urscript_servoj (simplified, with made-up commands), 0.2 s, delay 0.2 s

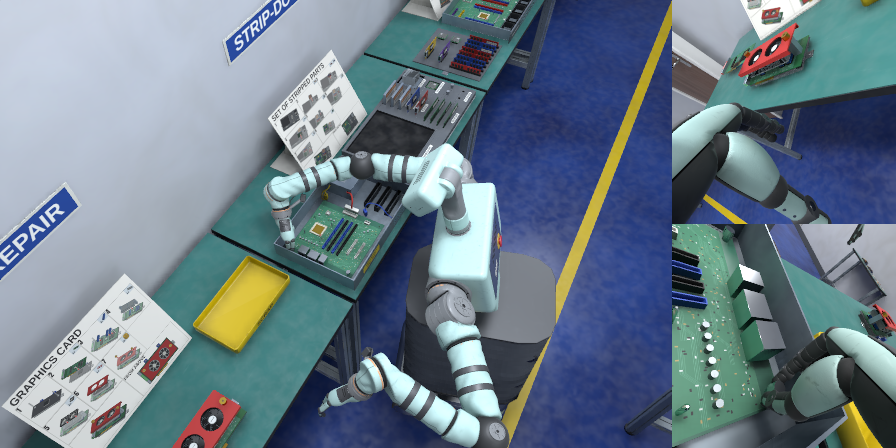R joints 95 29 -63 49 145 -97 -46, 610 -15 27, 0 1 -100, -37 93 1, 2, tips 13 28 105, 13 49 105, 5 37 53. L joints -44 68 73 138 100 -96 78, 319 489 113, 0 0 -100, -87 -50 0, 81, tips 13 10 103, 18 -89 104, 3 -90 105. Torso joints 142. Base. Camera 143 913 1511, 19 -57 -80, -97 -23 -6
right: servoj([1.6507, 0.5044, -1.0987, 0.8516, 2.5288, -1.6986, -0.8099])
right: rq_move(248)
right: set_thumb([0.013, 0.028, 0.105])
right: set_index([0.013, 0.049, 0.105])
right: set_middle([0.005, 0.037, 0.053])
left: servoj([-0.7610, 1.1870, 1.2676, 2.4062, 1.7512, -1.6790, 1.3567])
left: rq_move(0)
left: set_thumb([0.013, 0.010, 0.103])
left: set_index([0.018, -0.089, 0.104])
left: set_middle([0.003, -0.090, 0.105])
set_torso([0.142])
set_base([0.000, 0.000, 0.0000])

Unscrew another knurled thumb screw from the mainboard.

right: servoj([1.6116, 0.6866, -1.1697, 1.2266, 2.2163, -1.2536, -0.3793])
right: rq_move(237)
right: set_thumb([0.013, 0.027, 0.105])
right: set_index([0.013, 0.053, 0.105])
left: servoj([-0.7610, 1.1861, 1.2682, 2.4063, 1.7519, -1.6789, 1.3560])
set_base([0.000, 0.000, -0.0001])
